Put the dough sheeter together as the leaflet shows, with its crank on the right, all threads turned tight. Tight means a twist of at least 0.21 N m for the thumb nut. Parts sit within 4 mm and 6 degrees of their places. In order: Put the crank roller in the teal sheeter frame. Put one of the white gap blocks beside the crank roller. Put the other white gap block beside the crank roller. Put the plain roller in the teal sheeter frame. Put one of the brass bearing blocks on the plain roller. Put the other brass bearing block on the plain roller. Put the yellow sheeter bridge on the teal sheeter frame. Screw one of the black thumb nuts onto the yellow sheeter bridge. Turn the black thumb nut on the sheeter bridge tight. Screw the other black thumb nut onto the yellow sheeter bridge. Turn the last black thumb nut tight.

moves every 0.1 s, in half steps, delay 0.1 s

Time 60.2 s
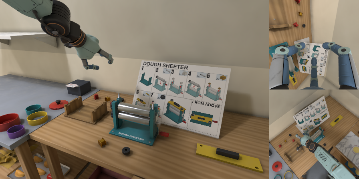C522 R464540417533564569573436524053t500464646i530517646m470517646e409453312

R477580566504518517500t500502501i500500501m500500501
R478582565507516514500t500503499i496498499m504497499
R478582565511516512500t500502501i500500501m500500501
R478582565511516512500t500503499i496498499m504498499
R478580565510518510500t500502501i500500501m501500501
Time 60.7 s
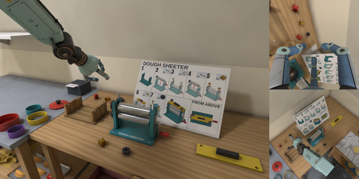C522 R459560433536566567583446509047t500468646i527516646m473515646e413463330

R478584565511520509500t500503499i496498499m504498499
R478584565511520509500t500502501i499500501m501500501
R478584565512520507500t500503499i496498499m504498499
R479582563513518506500t500499500i501500500m499500500
R481574557513518506500t500501500i500500501m500500501
